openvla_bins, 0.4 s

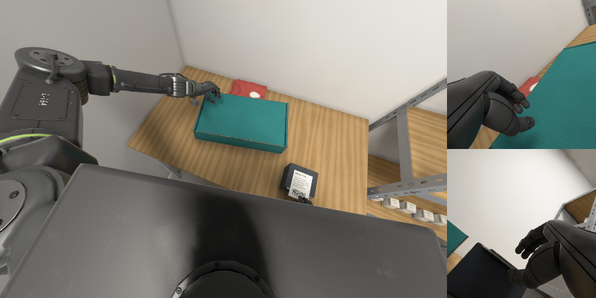R 290 202 575, 36 -62 70, 16 -70 -70, 24, tips 13 22 104, 18 58 105, 4 59 105, -10 58 103, -23 60 92. L -35 -228 681, 36 33 87, -68 73 0, 13, tips 13 -26 105, 18 -52 106, 3 -52 105, -11 -53 102, -23 -55 91. Base. Camera 1491, 0 -41 -91

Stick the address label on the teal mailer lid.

131 122 133 128 128 128 42 128 132 127 128 126 128 128 126 128 128 127 128 128 127 128 128 128 128 128 128 128 41 128 128 128 128 128 128 128 128 128 128 128 128 128 128 128 128 128 128
